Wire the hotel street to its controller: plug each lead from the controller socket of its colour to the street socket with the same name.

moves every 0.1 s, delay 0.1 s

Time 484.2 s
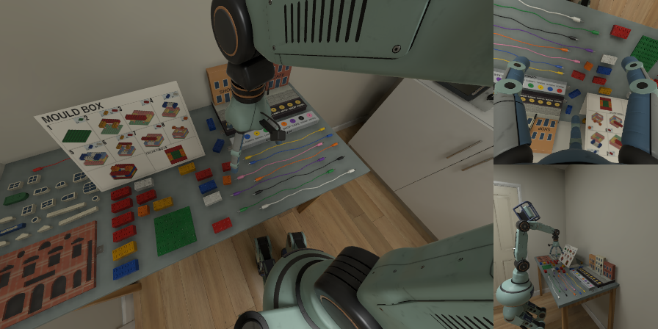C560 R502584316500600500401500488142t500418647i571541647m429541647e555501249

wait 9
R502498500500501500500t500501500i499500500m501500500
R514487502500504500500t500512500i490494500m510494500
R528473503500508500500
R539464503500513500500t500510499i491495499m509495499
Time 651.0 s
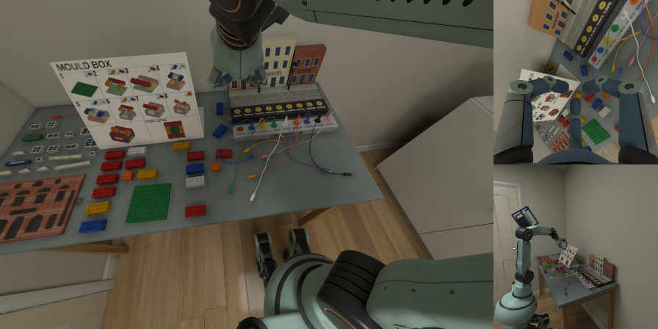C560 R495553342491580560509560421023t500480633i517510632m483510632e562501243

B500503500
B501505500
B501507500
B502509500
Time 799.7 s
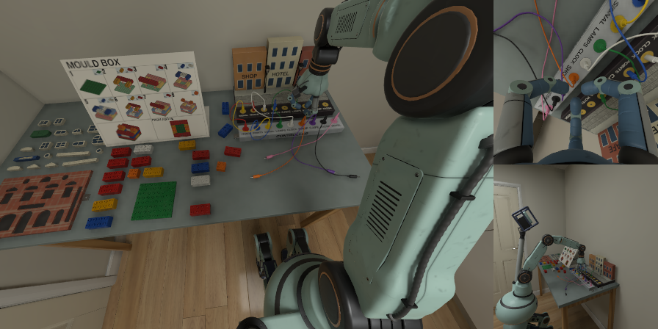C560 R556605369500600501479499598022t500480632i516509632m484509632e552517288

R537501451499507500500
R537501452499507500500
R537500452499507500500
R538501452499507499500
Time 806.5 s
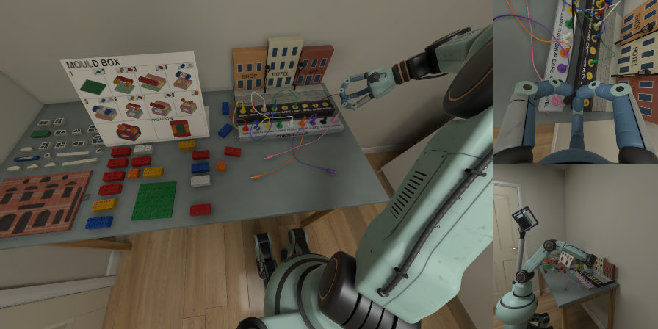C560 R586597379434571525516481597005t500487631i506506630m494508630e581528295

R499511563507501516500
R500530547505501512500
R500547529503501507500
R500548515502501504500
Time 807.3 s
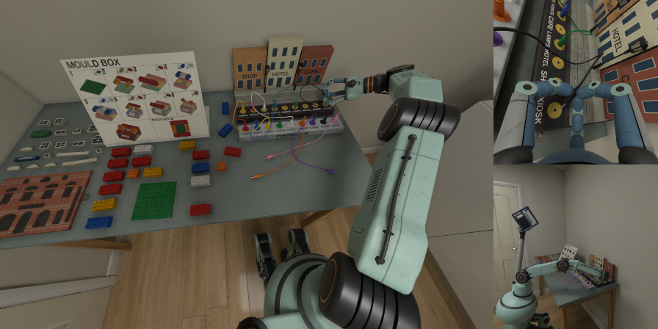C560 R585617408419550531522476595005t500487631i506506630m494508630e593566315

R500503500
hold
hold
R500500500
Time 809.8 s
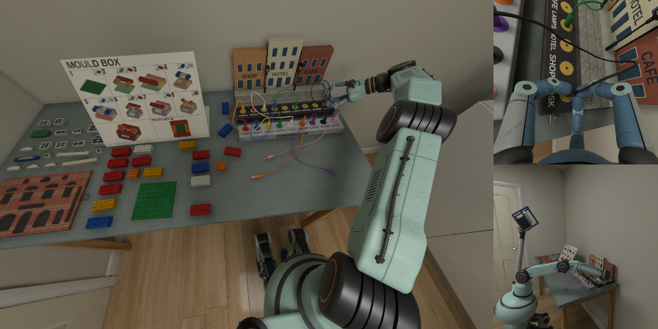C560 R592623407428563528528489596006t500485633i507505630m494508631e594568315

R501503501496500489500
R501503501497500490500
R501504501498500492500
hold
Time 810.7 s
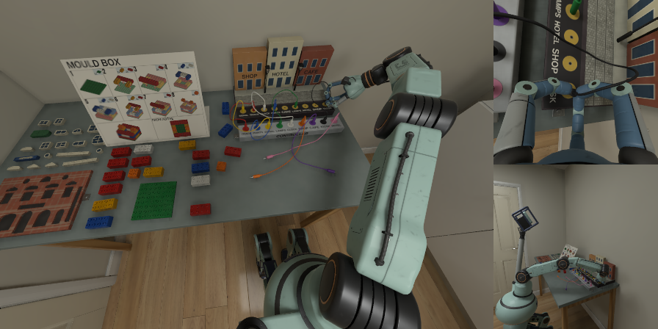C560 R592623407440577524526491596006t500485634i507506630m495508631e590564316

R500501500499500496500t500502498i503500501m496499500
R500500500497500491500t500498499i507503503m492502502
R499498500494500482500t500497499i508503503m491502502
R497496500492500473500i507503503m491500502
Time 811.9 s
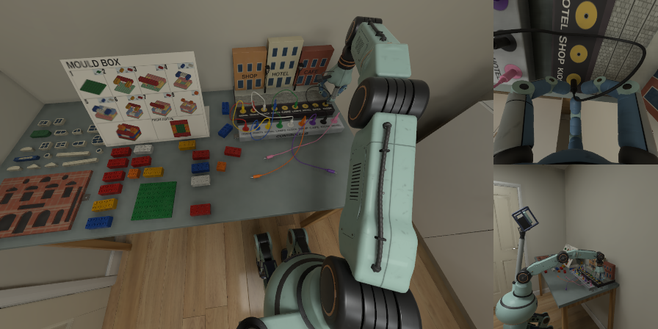C560 R592620406501600505523495597019t500482632i515509633m485509633e571556319

hold
Rt500505500i495497500m505497500
hold
R501501500m505497499
Rt500504500i495497499m505497499
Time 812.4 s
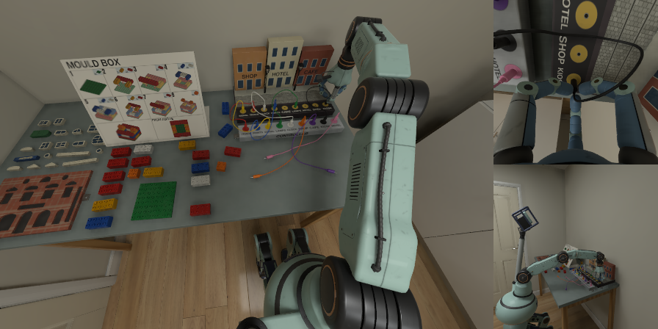C560 R592620406501600505523495597010t500487632i511507633m488507633e571556319

Rt500504500i495497499m505497499
Rt500504500i496497500m504498500
Rt500499500i496498500m501500500
Ri496498500m500500499
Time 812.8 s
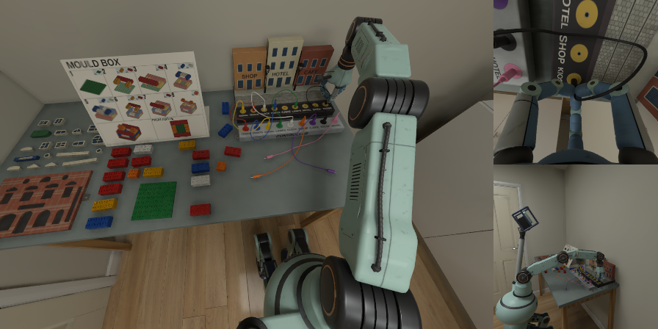C560 R593620406501600505523495597002t500491633i507504633m492505633e571556319

Ri495498500
Rt500505497i496498496m506497496
Ri496498496
R500501500i496498496m507496496
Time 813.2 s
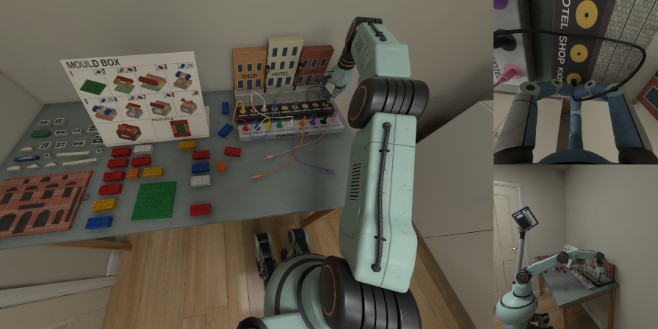C560 R592620406501600505523495597001t500490632i504502633m492505633e571556319

R500502501t500505497i495497495m507495495
R500504501t500506497m508495495
R500506500t500506496i494496494m509494494
R500510500t500507496i493496494m509494493
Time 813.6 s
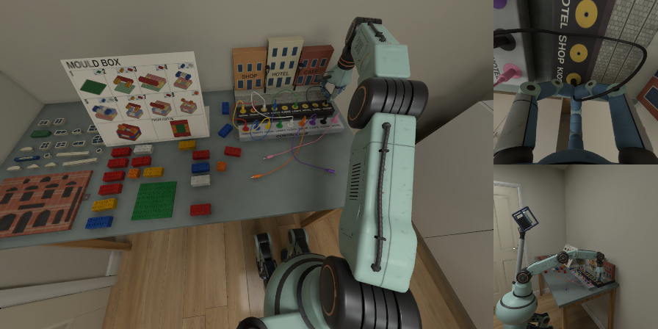C560 R593620406501600505523495597001t500490632i505503632m492506633e571557319

R500514500i492495494m510493493
R500515501t500508495i492495493m511493492
R501516500i490494493
R501517501t500509495i490494492m512492491
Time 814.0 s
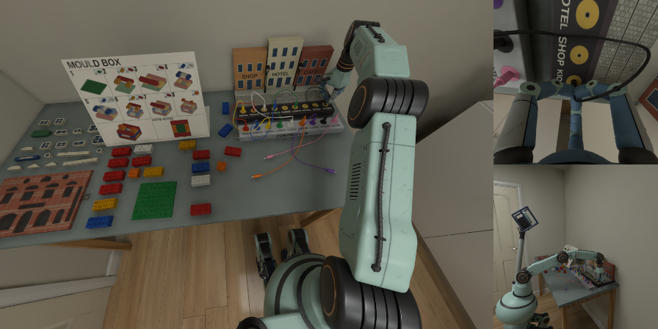C560 R592622407501600506523494597001t500490632i506503631m492506632e571556319

R501516501
Rt500510495i488493491m513491491
Rt500510494i487492490m514491490
hold
Rt500511494i486491489m515490489
R501514501
R501507501t500512493i485491488m516489488
R501500501t500513493i484490487m517489487
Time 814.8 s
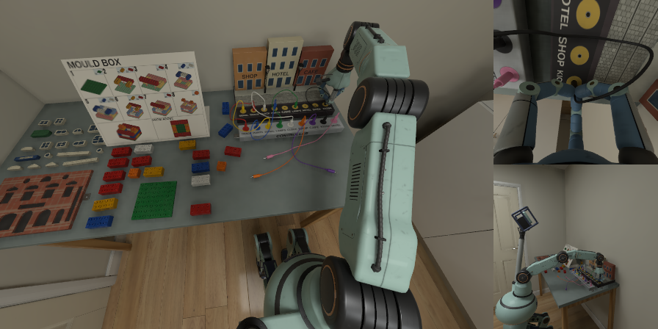C560 R592622407501600506523494597002t500490631i506504631m492506632e571556319

R501499501
Rt500514490i483490484m518489484
Rt500515489i482490483m519488482
hold
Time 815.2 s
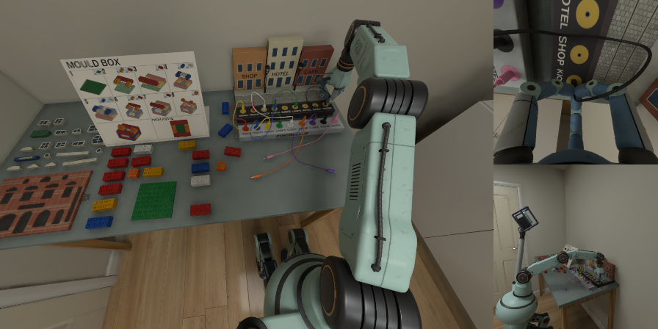C560 R592622406501600505523495597001t500490633i506503633m492505633e571557319

Rt500515488i482489482m519488481
Rt500509492i489493488m513492487
Rt500497497i503501496m499500495
Rt500488500i513507500m489505499
R500499500t500487501i515509501m487507500
hold
Ri505504501m495503501
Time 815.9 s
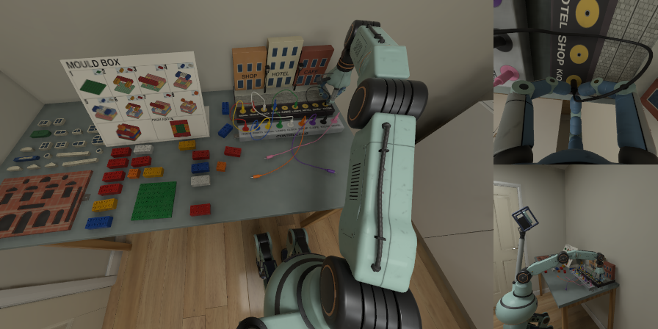C560 R593622406501600505523495597020t500480632i515508632m485509631e571557319

Rt500499500
hold
Rt500501500
R500499500
R500496500i500499500
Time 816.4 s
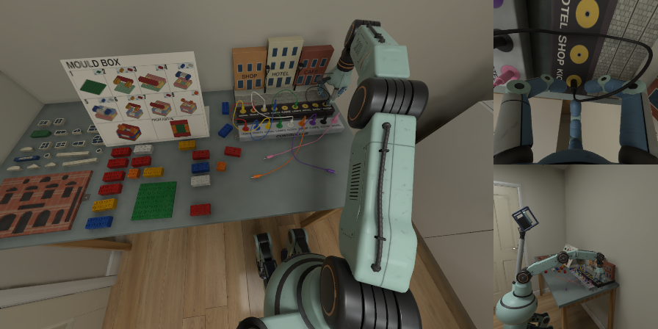C560 R592622406501600505523495597030t500477633i520512632m480512632e571557319

R500492500501500500500
R500486500
R500479500502500499500
R500474500503500499500
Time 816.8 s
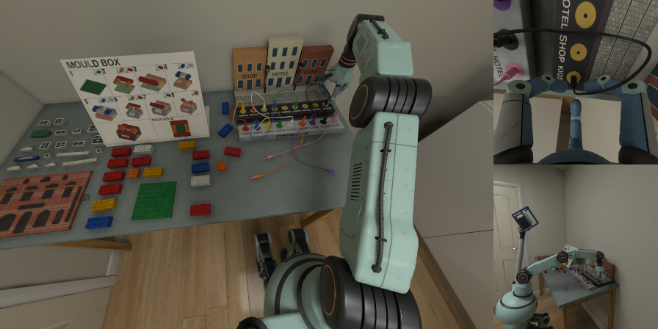C560 R592617406501600506523494597029t500477633i520511632m480512632e571555318

R500472500
R500478500501500500500
R500486500501500500500
R500493500
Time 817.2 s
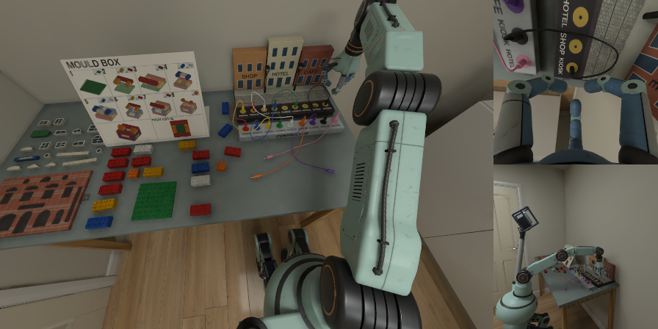C560 R592607406502600509523491597029t500477633i520511632m480512632e571552317

hold
hold
R500500500
R500500497
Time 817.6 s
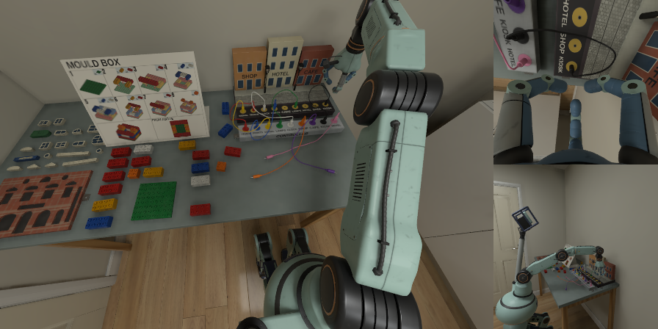C560 R592606406502600509523490597029t500477633i520511632m480512632e571551316

R497500483t500505498i494497497m506496497
R494499467500501500500t500503499i498499500m503498500
R492498452499501500500t500507496i491495495m509495495
R491499445498501500500t500500501i501500502m499500502
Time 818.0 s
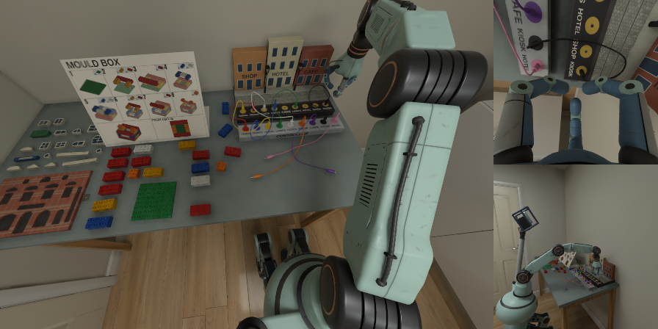C560 R591606397502600509524490597022t500481632i517509631m484509631e569540309

R491501443497502501500m498501502
R491501443497502501500
R490500442497502501500
R490500443497502501500
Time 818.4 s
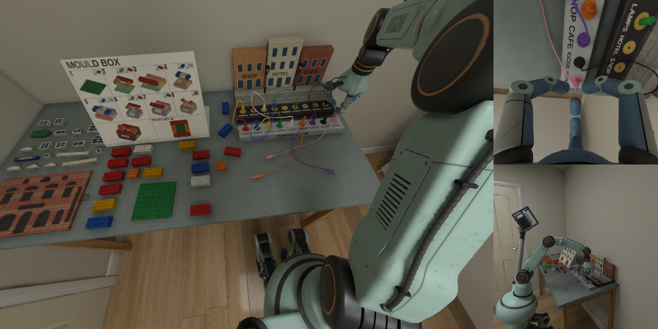C560 R587606373502600507526493596022t500481632i517509633m483509632e563520291

R490501442496502501500
R491501443496502501500
R491503444497502501500
R490506444497502501500
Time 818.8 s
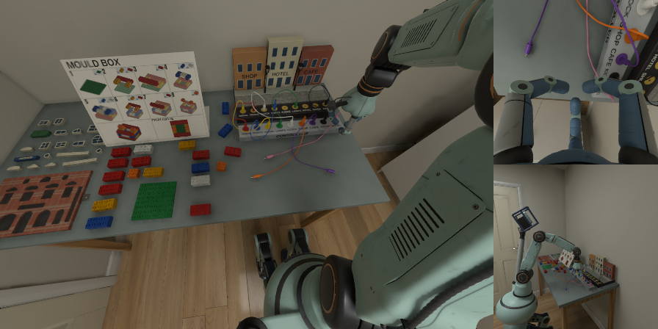C560 R583606348501600504529496596023t500481633i517509633m483510632e558509273

R491516450497502501500
R493526457497501500500
R495529468497501500500
R497526478
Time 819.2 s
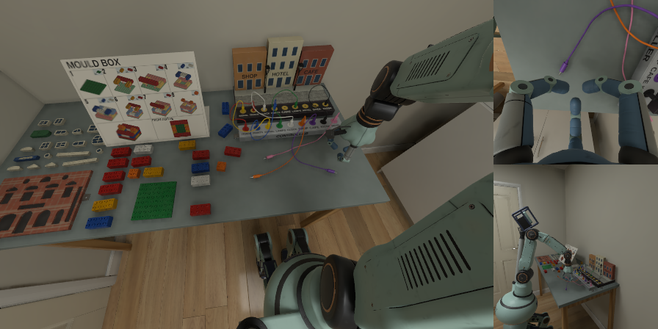C560 R579614327500600501531499595023t500481633i517509633m483510632e554504259

R499520488
R499513496
R499508500
R500505500
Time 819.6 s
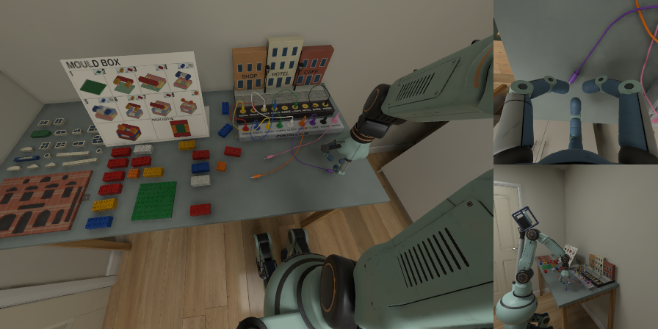C560 R579622323500600500531500595023t500481633i517509633m483510632e554504260

hold
hold
R500500501
hold
R500501500
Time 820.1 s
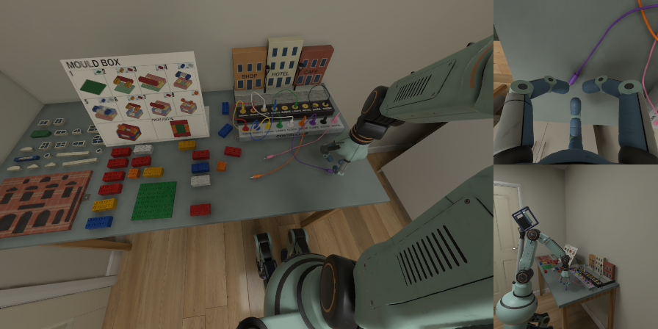C560 R579623323500600500531500595023t500481633i517509633m483510632e554504261

R500506501
R500514502500501500500
R501518502500502500500
R501519502
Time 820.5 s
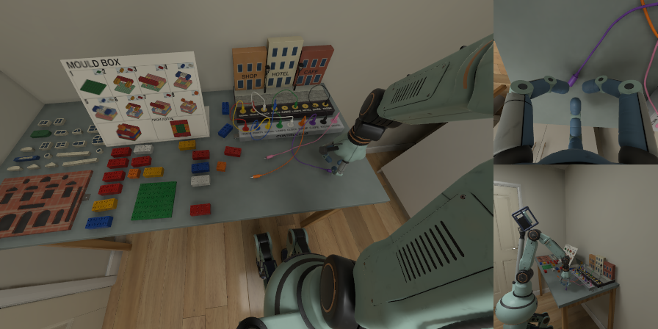C560 R579626323500600500532500595023t500481633i517509633m483510632e555505263

R500517501
R500516500
R500514500
R500511500
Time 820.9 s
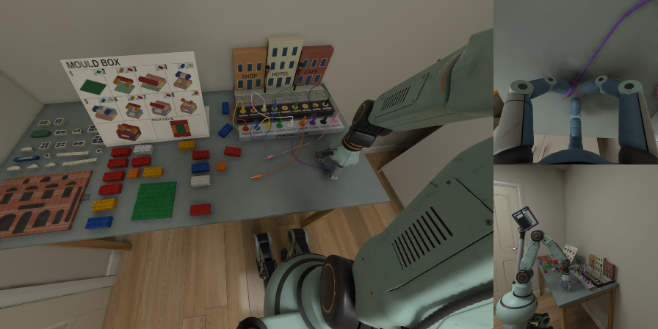C560 R579633324500600500533500594023t500481633i517509633m483510632e557507269

R500506500
Ri500501500
Rt500499500
hold
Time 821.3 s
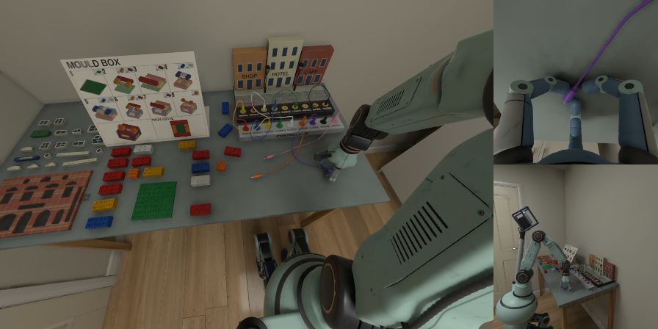C560 R579636324500600500533500594023t500481632i517509632m483510632e557508271

Ri500501501
Rt500499501
Rm500501501
Rt500503501i497500501m502499501
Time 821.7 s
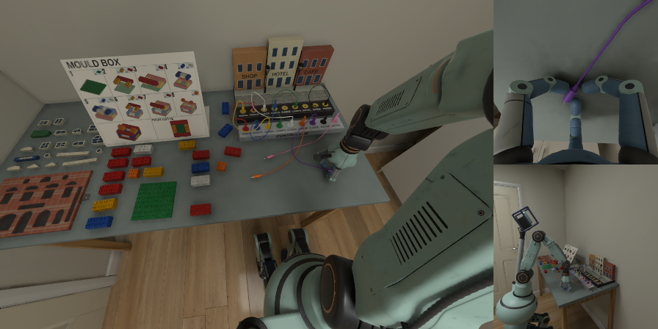C560 R579636324500600500533500594023t500480632i517509632m483510632e557508271

Rt500504501i496498501m504498501
hold
Rt500504500i496498500m504498500
R500502500t500500499i499499499m501499499
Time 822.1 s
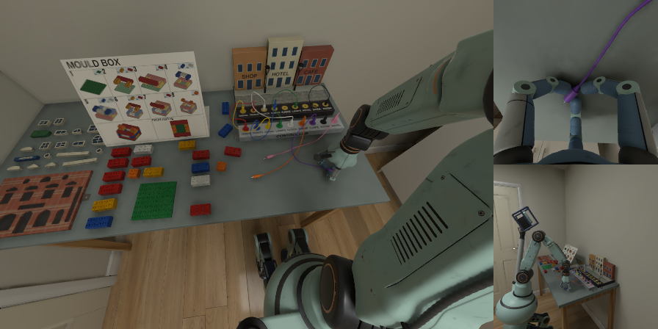C560 R579636324500600500533500594017t500484633i514508632m486508632e557508271

Rt500502498i497498497m504498497
Rt500504497i495497496m505496496
R500498500t500504498i496497497
R500493501t500504498i496497497m505496497
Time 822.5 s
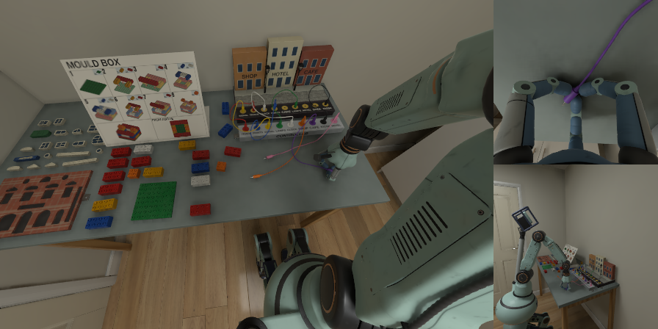C560 R579636324500600500533500594012t500485631i511507630m488508631e557508271

R500489500t500505498i497497498
R500487500i497497499
R500485500
R500484500
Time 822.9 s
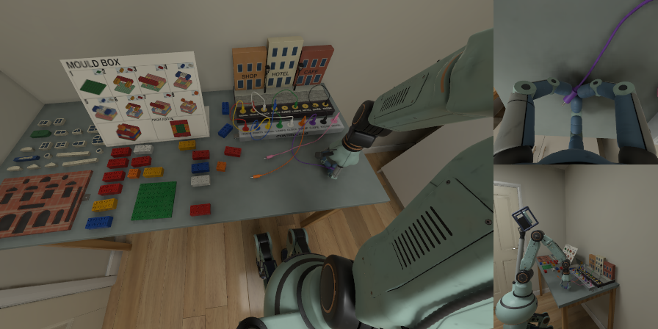C560 R579632324500600500533500594009t500485632i509506630m490507630e557507268

R500489500
hold
hold
R500482500
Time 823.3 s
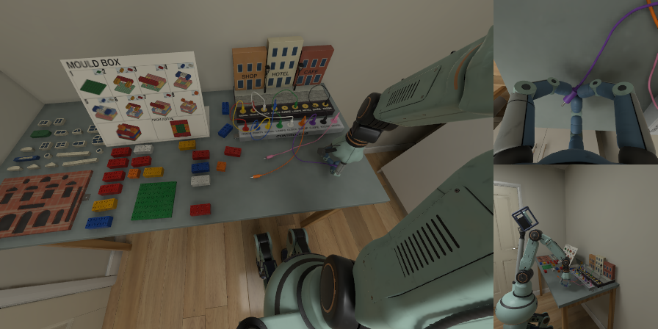C560 R579627324500600500533500594009t500485632i509506630m490507630e556505265

R499463501500500501500t500509495i492494494m508493494
R497449505501498505500t500514490i486491487m515490487
R492446512501495510500t500515489i485490486m515489486
R481459527502493515500t500516489i486488486m515488486
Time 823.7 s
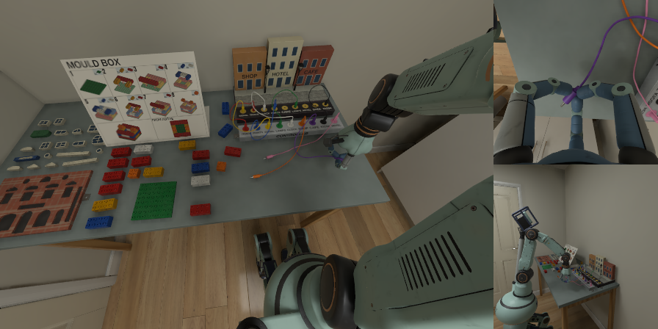C560 R578614325497600501532500595006t500486631i506507629m493507630e553503257

R469475542502491518500t500515491
R463488549503490520500
R462494551505490522500m514487486
R463497550507490523500
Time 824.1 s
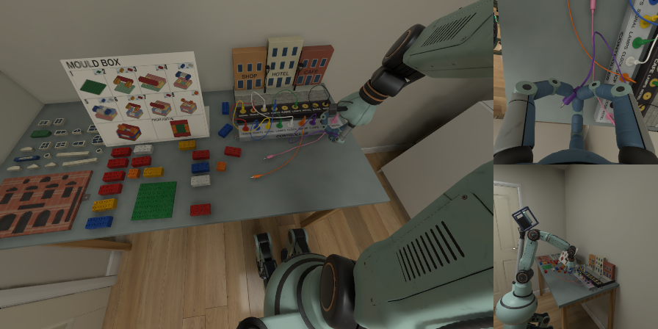C560 R566600340473596502519503598005t500487631i506507629m494507630e556505264

R462498550508490524500
R463499550509490523500
R463499552510491523500
R467499555510492523500t500515490i487487485
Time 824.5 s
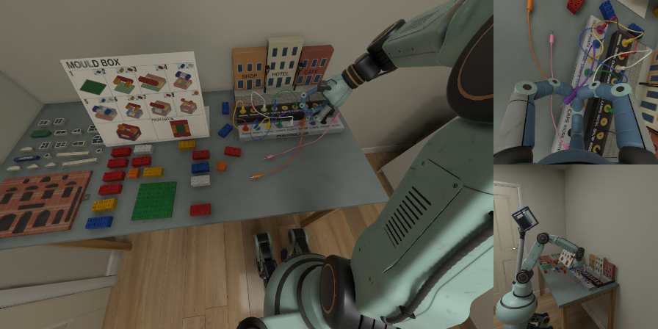C560 R549598361443582505504497600005t500487631i506507630m494507630e561514282

R473500558510493522500
R483504562510494520500
R493511561509496517500
R498530547506498512500i487486485m513486485
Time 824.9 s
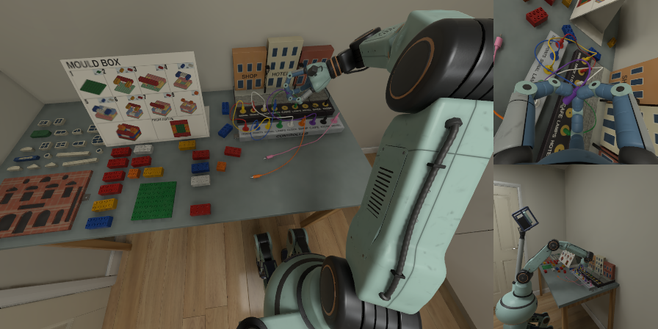C560 R537597386421561506495483598005t500487631i506507630m494507630e566531303

R500547529504499507500
R500547514
R500539505501501502500
R500524500t500515491i487489488m514489487
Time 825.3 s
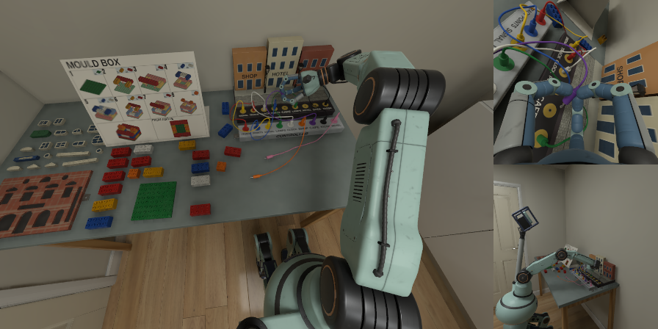C560 R537612400414551507494477597005t500487631i506506630m494507630e570551316

R500513500t500512494i490492492m510491491
R500507500i490491491
Rt500512493
R500502500t500513492
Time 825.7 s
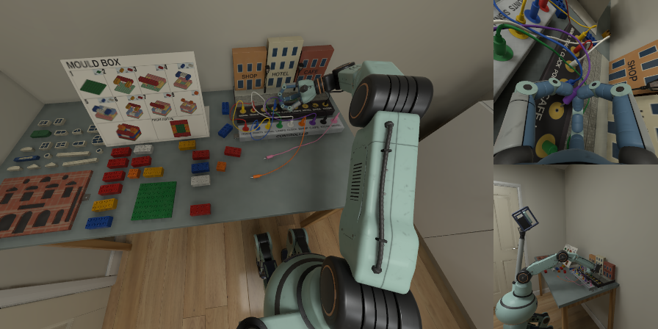C560 R537619400414550508495476597005t500487632i506507630m494508631e570554318

hold
hold
hold
R503502499
R505503498
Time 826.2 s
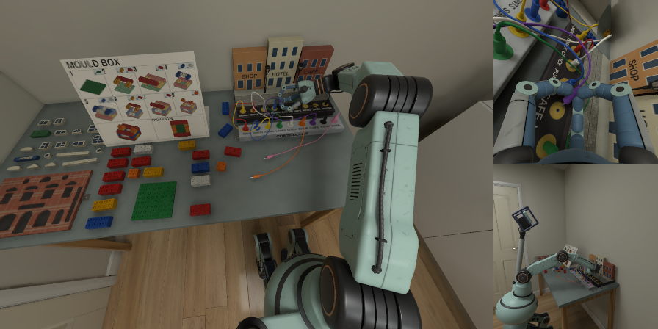C560 R537620400414550508495476597005t500487632i506507630m494508631e570554318

R504504499
R502503501t500514491i488489488m512489487
R500503501t500515490i486488486m514488485
R500503501t500517488i484487484m516487483
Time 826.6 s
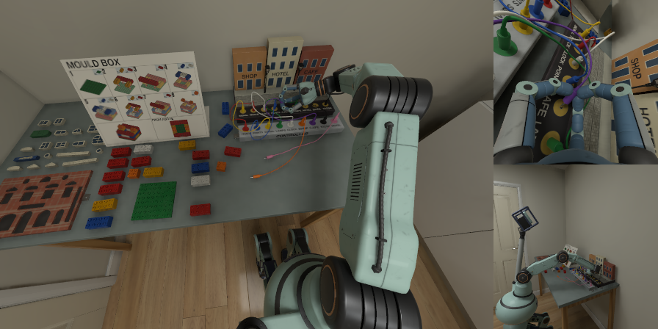C560 R538621400414550508495476597005t500487632i506507630m494508631e571555318

R500503501t500514492i488489489m512489488
R502502500t500512493i489490491m511490490
Ri489490490
R501501500
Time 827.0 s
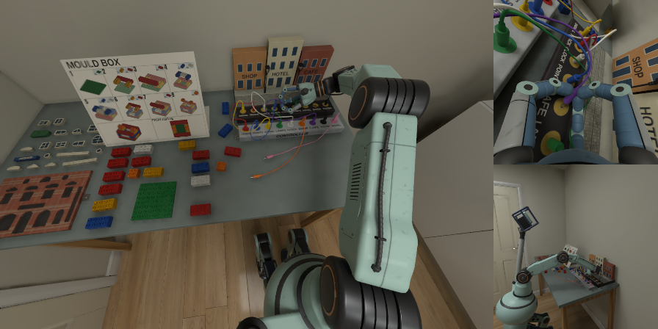C560 R539622400414550508495476597005t500487632i506507631m494508631e571556319

Rt500514491i488489488m512488488
Ri487489488m513488487
Ri487489487
R503501500499501499500t500513492i488490489m511489489
